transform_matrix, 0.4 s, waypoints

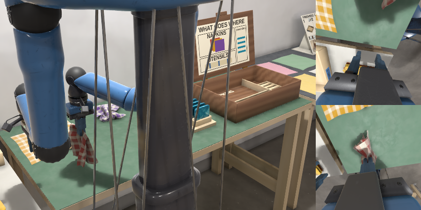R 435 -16 969, 3 1 -100, -1 -100 -1, 2. L 427 164 952, 0 0 -100, -100 0 0, 44. Base. Camera -783 507 1678, 73 -53 -42, -59 -81 -1
right matrix: 1.000 -0.007 0.027 0.435 -0.007 -1.000 0.005 -0.016 0.027 -0.005 -1.000 0.969; gripper: 0.002
left matrix: -0.003 -1.000 0.001 0.427 -1.000 0.003 -0.003 0.164 0.003 -0.001 -1.000 0.952; gripper: 0.044
base: 0.000 0.000 0.000

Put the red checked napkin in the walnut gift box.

right matrix: 0.988 -0.005 0.154 0.468 -0.006 -1.000 0.002 -0.113 0.154 -0.003 -0.988 1.064; gripper: 0.003
left matrix: -0.003 -1.000 0.001 0.427 -1.000 0.003 -0.003 0.164 0.003 -0.001 -1.000 0.953
